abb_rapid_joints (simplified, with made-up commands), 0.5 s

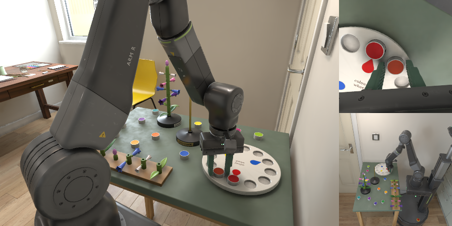R joints 17 37 110 0 33 -52, 398 -171 833, 0 0 -100, -57 82 0, 39. Torso joints 435. Base. Camera -90 -311 1258, 77 48 -43, 51 -86 -3
MoveAbsJ [16.9,37.4,110.2,-0.1,32.6,-51.6], v10, fine, tool0;
g_MoveTo 39.0;
Set_torso [435.4];
Set_base [0.0,0.0,0.0];

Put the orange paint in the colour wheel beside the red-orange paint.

MoveAbsJ [17.0,37.4,110.1,0.1,32.5,-51.9], v10, fine, tool0;
g_MoveTo 44.2;
Set_base [0.1,0.1,0.0];
